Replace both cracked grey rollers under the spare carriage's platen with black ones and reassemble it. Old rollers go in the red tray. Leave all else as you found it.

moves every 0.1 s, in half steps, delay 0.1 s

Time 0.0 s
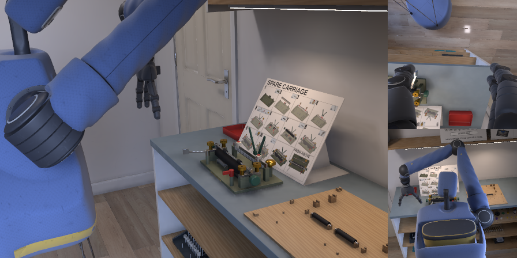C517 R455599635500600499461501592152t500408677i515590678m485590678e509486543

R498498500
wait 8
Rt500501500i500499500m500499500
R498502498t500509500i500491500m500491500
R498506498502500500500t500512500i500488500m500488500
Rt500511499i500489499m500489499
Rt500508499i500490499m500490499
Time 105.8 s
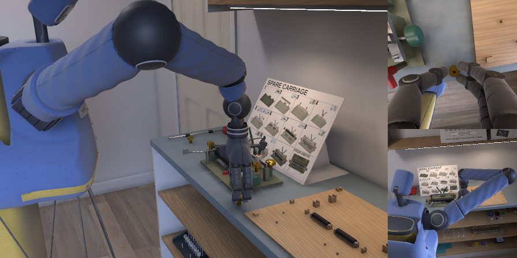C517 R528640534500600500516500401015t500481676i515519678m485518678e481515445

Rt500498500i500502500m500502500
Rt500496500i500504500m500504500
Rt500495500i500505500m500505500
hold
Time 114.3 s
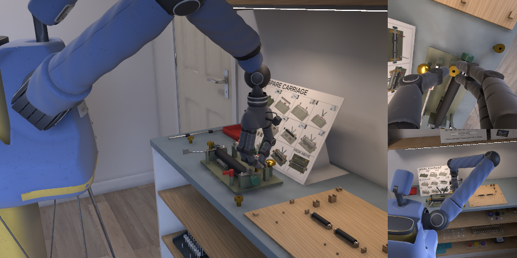C517 R545625564500600500435500424012t500482676i515516678m485517678e494493477

R495500505500398500500
R494500503500396500500e494482515
R494500503500396500500t500507498m500494498
R494498503500396498500
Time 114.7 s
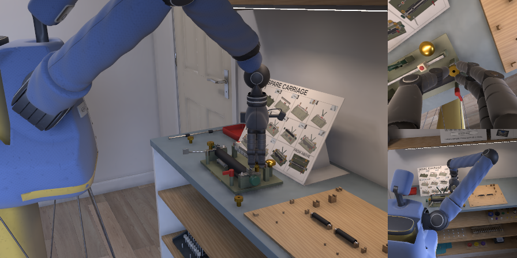C517 R545625564500600500503500400012t500482676i515517678m485517678e492488481

R494500503500398498500e494482513
R494500501500398500500i500495498
R494498501500396500500t500503499i500497499m500497499
R496500501500396500500t500499500i500499500m500499500e494482513
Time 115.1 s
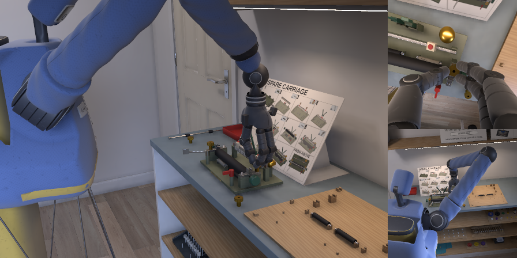C517 R545625564500600500563500422012t500483676i515517678m485517678e491485483

R496500501500408500500t500498500i500501500m500502500
R496500501500446500500t500497500i500503500m500503500
Rt500496500i500504500m500504500
Rm500503500
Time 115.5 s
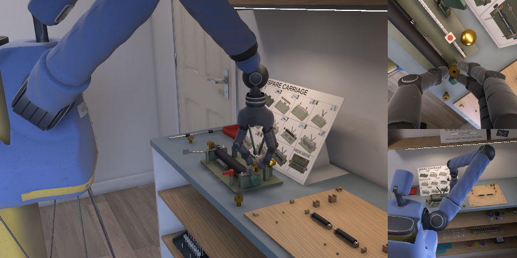C517 R544625563500600500593500464019t500479676i515520678m485521678e489481485

R498496502i500503500
Rt500499500
Rt500499500m500501500
R498496500t500499500
Rt500499500
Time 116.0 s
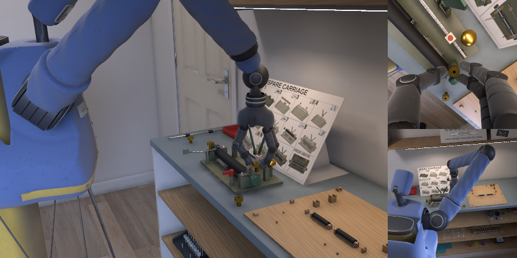C517 R544625563500600500593500463023t500477676i515523678m485522678e489481485

R498496502
R498496502
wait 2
R498496502500528500500e516540469
R499494504500566500500e535594434
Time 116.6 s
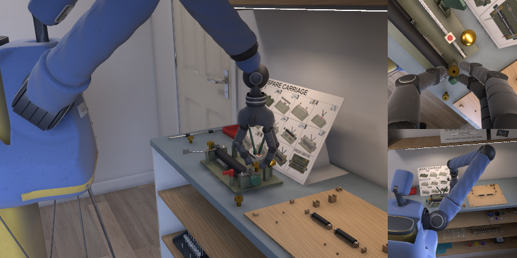C517 R544625563500600500592500462024t500476676i515523678m485523678e490483483

R500496500500592500500e537604432
R502496498500600500500
R499494504498600500500
R497492507498598500500
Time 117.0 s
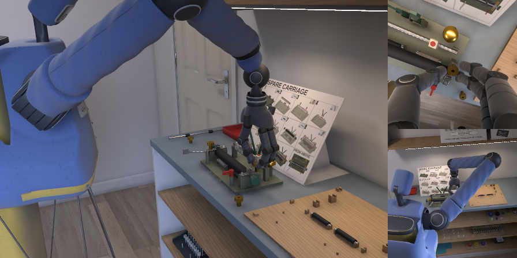C517 R545624563500600500550500414024t500476676i515523678m485523678e495498474

R499496504500598500500e507522491
R500500500500598500500
R502498500500600500500
R502496500500600500500e507520491
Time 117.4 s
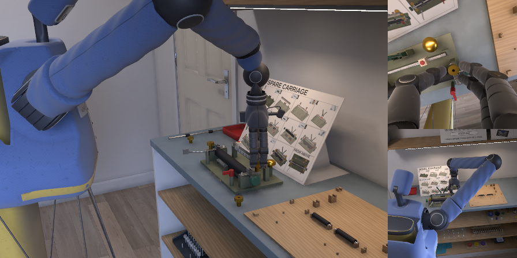C517 R545624564500600500482500402024t500476676i515523678m485523678e496502472

R500498500500600500500
R498498500500598500500e505516493
R498498500500598500500
R500496500500596500500
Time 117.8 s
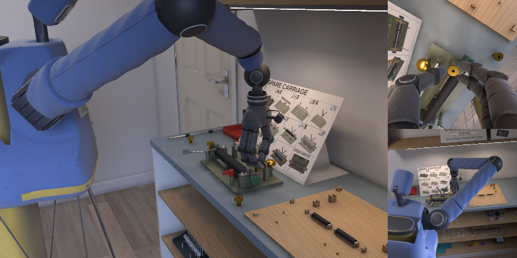C517 R546624563500600500422500438024t500476676i515523678m485523678e497505471

R500498500500592500500e502506498
R498498498500592500500e497498496
R496496501500594500500
R496498499500598500500e504520489
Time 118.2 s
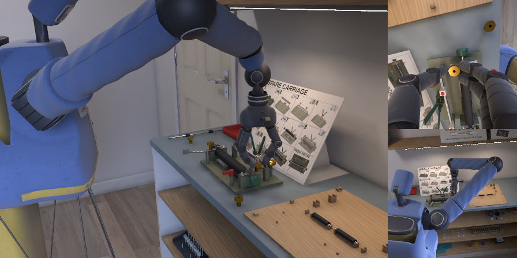C517 R546624563501600500400500492024t500476676i515523678m485523678e497505470

R498498498500600500500
R498496500500598500500e503516490
R498498500500598500500
R496498501500598500500e503516490
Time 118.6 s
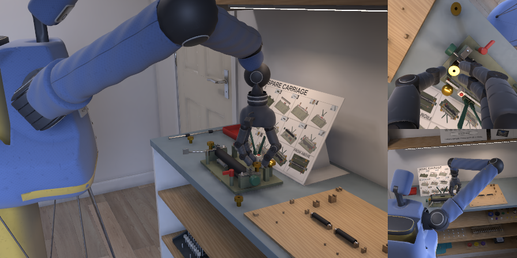C517 R546624562500600500425501566024t500476676i515523678m485523678e498509469

R494498501500600502500
R494496501500600502500e503516492
R496498501500598500500
R496498501500598500500e503516492
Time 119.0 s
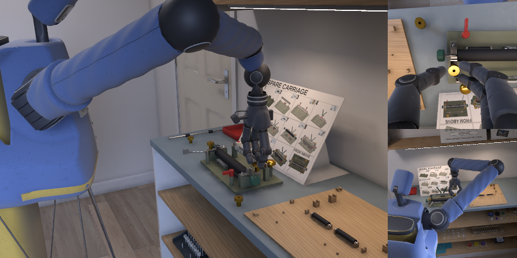C517 R545624562500600500479500598024t500476676i515523678m485523678e499511468

R494498503500600500500
R494496503500600500500
R496498503500598500500e503518493
R496500503500598500500
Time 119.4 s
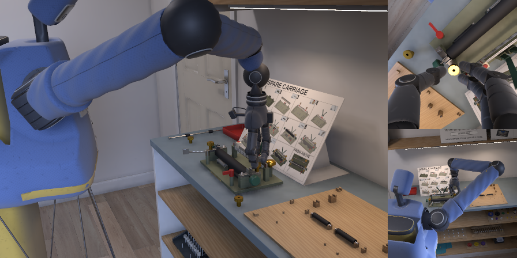C517 R545624562500600500556500583024t500476676i515523678m485523678e500515466

R497502505500598500500t500504500i500495500m500495500e503514495
R497502505500598500500
R497502505500594500500t500504500m500495500
R496500503500560500500t500501500i500499500m500499500e501510492
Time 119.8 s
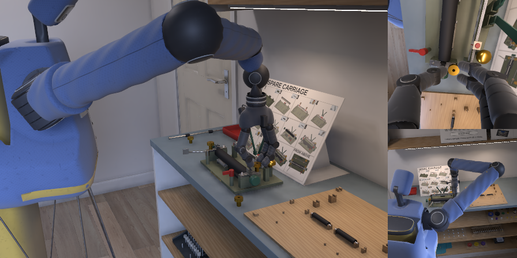C517 R544625563500600500596500527018t500479676i515519678m485519678e501518466

Rt500503499i500498499m500498499
R498498500500504500500t500506498i500496499m500496498
R498498502t500507497i500495498m500495498
Ri500494498m500495498
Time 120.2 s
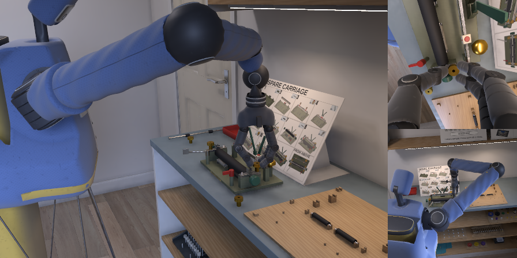C517 R544625563500600500600500509015t500480676i515519678m485517678e501518466

R498498500500492498500t500505498i500496498m500497499
R498496500500460498500t500504499i500497499
R498496500500424500500e498496498
R500498500500404500500t500505498i500495499
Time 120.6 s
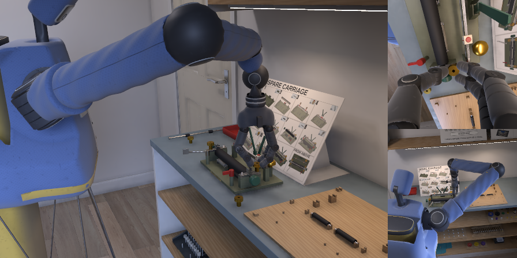C517 R544625563500600500598500520014t500481676i515518677m485516677e500518466

R500496500500400500500t500506498m500497499e496490501
R500496498500400498500
R500496500500402498500t500506498i500494498m500496499e496490503
R500498500498402498500
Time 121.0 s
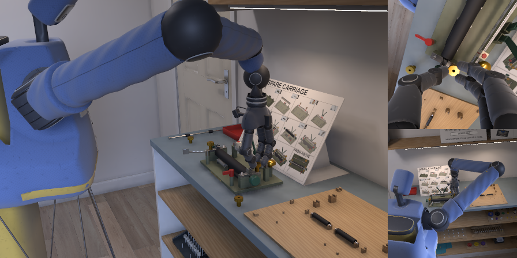C517 R545625562500600500555500584014t500481676i515519678m485517677e499515466

R500498500498402500500e499490504
R500498502500402500500
R500496502500400500500e496490503
R500498500500400498500
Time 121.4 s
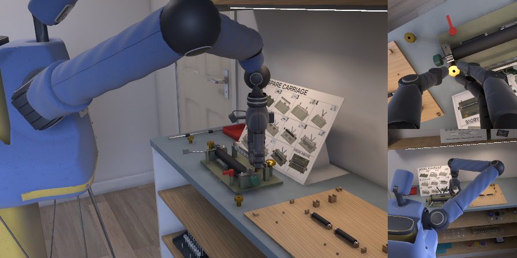C517 R545625562500600500496500600014t500481676i515518678m485517677e499513467

R498498502500402498500e497488505
R498498502500402498500
R498498502498402500500e499486508
R498498502498400500500
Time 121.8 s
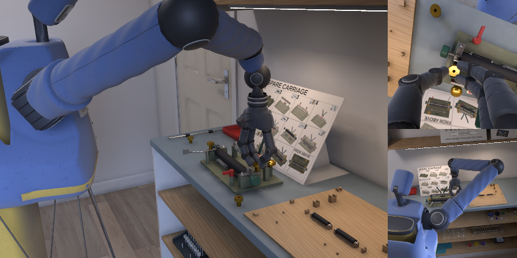C517 R546625563500600500425500566013t500482676i515518678m485517678e498509469

R499496504500400498500e497486508
R498498502500402498500
R498496502500400498500
R498498502500398500500e497488508
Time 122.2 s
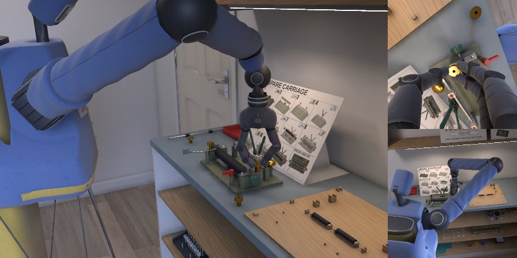C517 R546625563500600500401500510013t500482676i515518678m485517678e498506470

R496498503500398500500
R496498503500396498500
R496498503500398498500e497484508
R496498503498396498500
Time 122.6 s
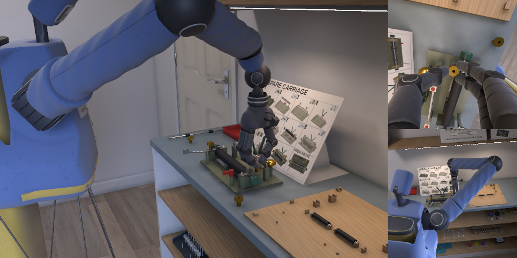C517 R546625564500600500426500433013t500481676i515517677m485517677e497502472

R496498503498396498500
R496498501500398500500e495486505
R496498501500398500500
R496498501500396498500
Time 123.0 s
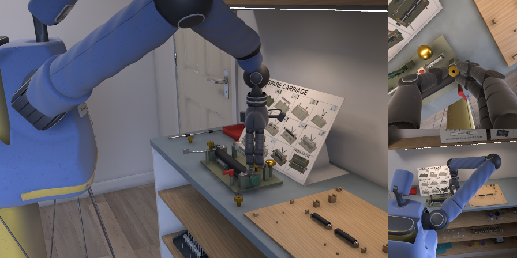C517 R545625564500600500490500401013t500481676i515517677m485516677e496498474

R496498501500396498500e493484507
R496498501500398500500
R496498501500398500500t500503499i500498499m500498499
R496498501500398500500t500501500i500501500m500501500e493484509
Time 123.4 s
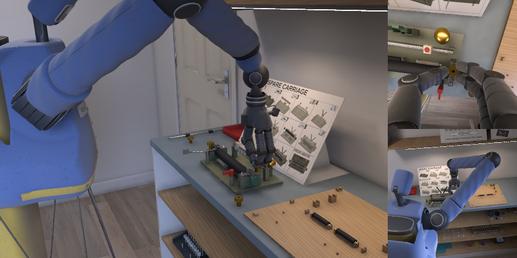C517 R545625563500600500560500420013t500481676i515517677m485516677e494495476

R496498501500406498500t500499500i500502500m500502500
R496496501500440498500t500497500i500503500m500503500
R498498500t500497500m500503500
Ri500502500
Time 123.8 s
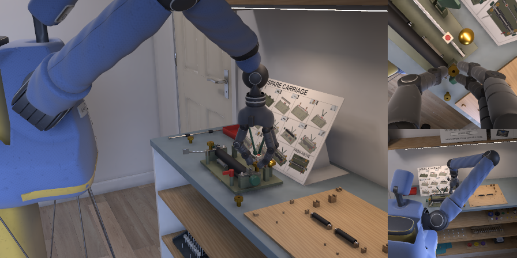C517 R544625563500600500593500462018t500479676i515520677m485518677e493492477

Ri500502500m500503500
Rt500499500
Ri500502500m500503500
R496498503m500502501
Ri500501501
hold
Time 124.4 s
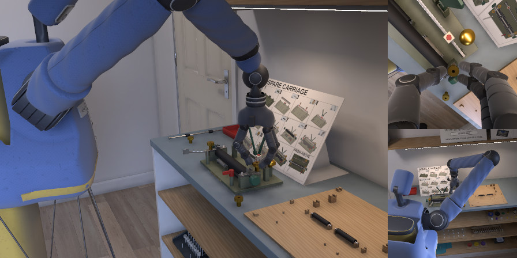C517 R544625563500600500592500462024t500476676i515523678m485523678e493492477

Rt500499500
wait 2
R498496502500538500500e515540480
R498494502500578500500
R500496500500600502500
R500494502500602500500
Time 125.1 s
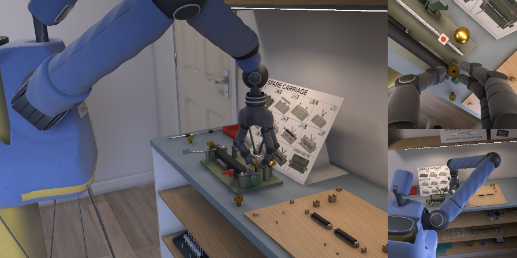C517 R544625563500600500574500432025t500476676i515523678m485523678e495498474

R499492506500602500500e507520493
R499494504500604500500e507518493
R500496502500604500500
R500498500500604500500e509524493
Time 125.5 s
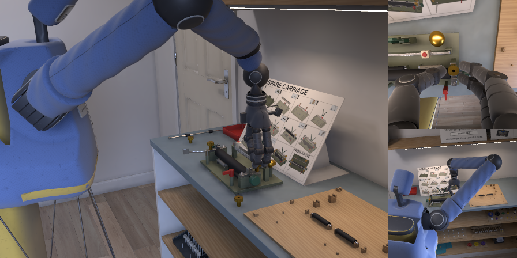C517 R545624564500600500508500400025t500476676i515523678m485523678e496502472

R500498500500602500500
R500498502500602500500e505516493
R500498500500600500500
R500496500500596500500e503510495
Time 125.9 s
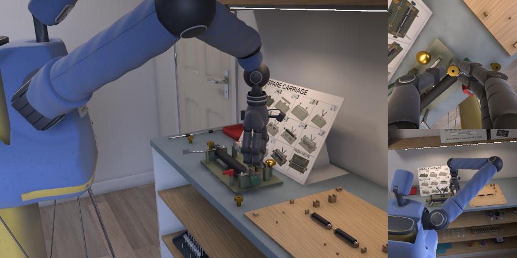C517 R545624563500600500446500416025t500476676i515523678m485523678e497505471

R500498500500596502500e502504498
R498498500500596502500
R498498498500598500500e503516492
R498498498500600500500
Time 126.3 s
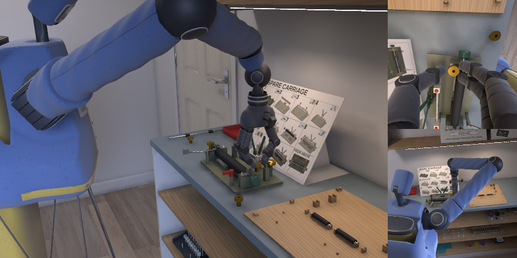C517 R546624563500600500402500478025t500476676i515523678m485523678e498507470

R498496498500598500500e503518492
R498496498500598500500
R496496501500598500500e503516492
R496498501500600500500
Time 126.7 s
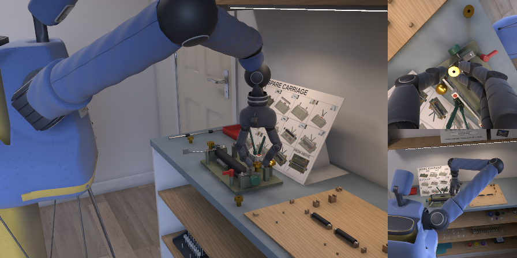C517 R546624562500600500412500547025t500476676i515523678m485523678e498510468

R496498501500600500500
R496498501500598502500e505518493
R496496501500598502500
R494498501500600500500e503516493
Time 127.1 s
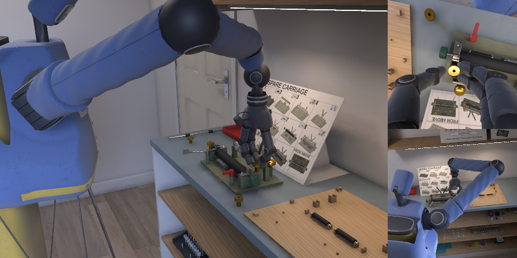C517 R545624562500600500456500590025t500476676i515523678m485523678e499512467

R494498501500600500500
R496496503500598500500e503516493
R496498503500598500500
R494500503500598500500e503514495
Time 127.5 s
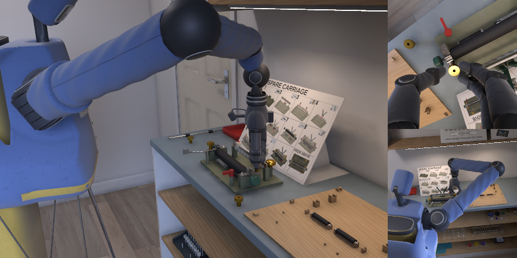C517 R545624562500600500534500594025t500476676i515523678m485523678e500515466

R494500503500600500500
R496500503500600500500t500504501i500494500m500495500e503514495
R497502505500598500500
R497500505500598500500t500505500m500495500e503514495
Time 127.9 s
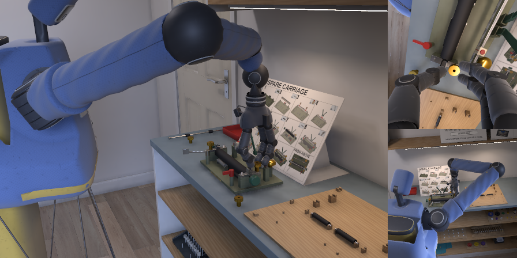C517 R544625562500600500583500556024t500476676i515522678m485522678e500517466

R496500503500570500500t500501499i500499499m500499499
R496500501500532500500t500503498i500497498m500498498
Rt500506497i500495498m500496498
hold
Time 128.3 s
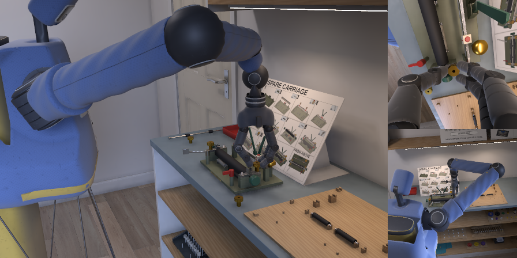C517 R544625563500600500600500509016t500480676i515518678m485518677e501519466

R498496500500498500500i500494498m500496499
R498496500500470500500
R498496500500434500500e498496498
R498496498500408500500
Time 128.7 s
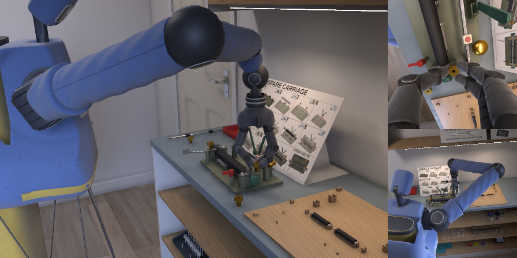C517 R544625563500600500599500517014t500481675i515518678m485516677e501519466

R498496498500402500500e496490501
R500496500500400500500
R500496500500400498500
R500496500500400498500e496490503
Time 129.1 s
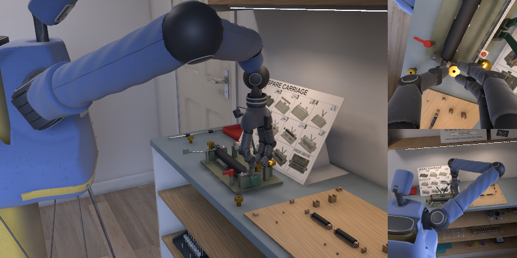C517 R545625562500600500559500580014t500481675i515518678m485517677e500517466

R498496500498400498500t500504499
R498496500498402500500
R500498500500400500500e496490503
R500498500500402500500
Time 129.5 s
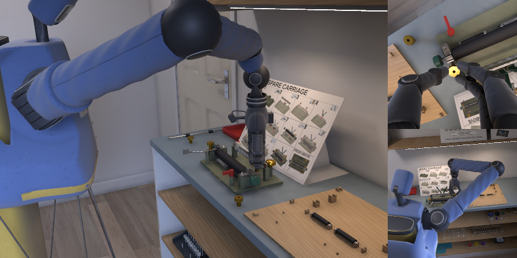C517 R545625562500600500492500600014t500481676i515518678m485517677e499514467

R498496502500402498500
R498498502500402498500m500496499e499492506
R498498502498402500500
R498496502498402500500e499488506
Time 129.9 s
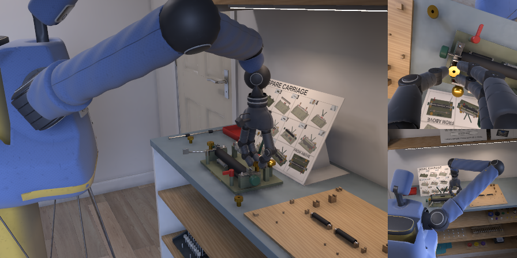C517 R546625563500600500435500576014t500481676i515518678m485517677e499512468

R498496502500400500500
R496496501500400498500e495486505
R496498501500400498500
R496498503500400498500e497486507
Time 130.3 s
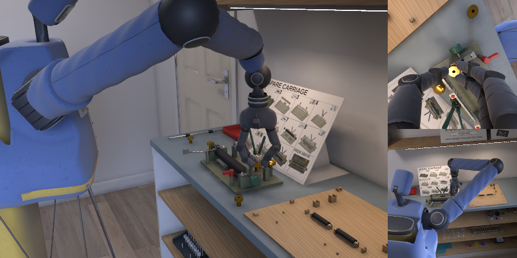C517 R546625563500600500401500515014t500481676i515518678m485516677e498508469

R498496502500402500500
R498496502500400500500e497486508
R496498503500398500500
R496496503500398498500e495484509
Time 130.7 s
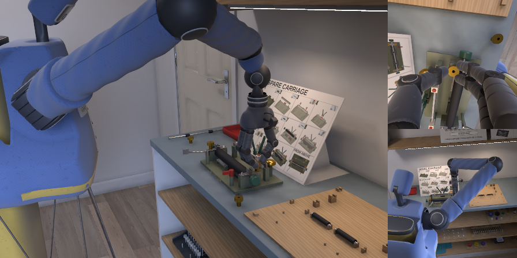C517 R545625564500600500421500439014t500481676i515517677m485516677e497504471

R496498501500398498500
R496496501500396498500
R496498501500396498500e495484509
R496498501498398500500
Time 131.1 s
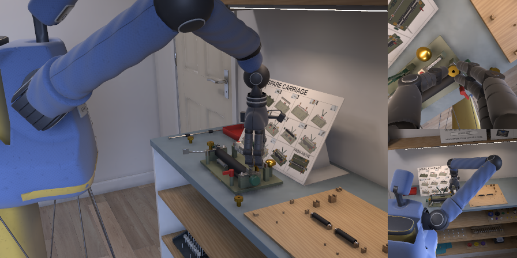C517 R545625564500600500483500401014t500480676i515517677m485516677e496500473

R496496503498398500500
R496498501500400500500e495488505
R496496501502400498500t500504499i500497499m500498499
R496496501500400498500t500501500i500499500m500499500
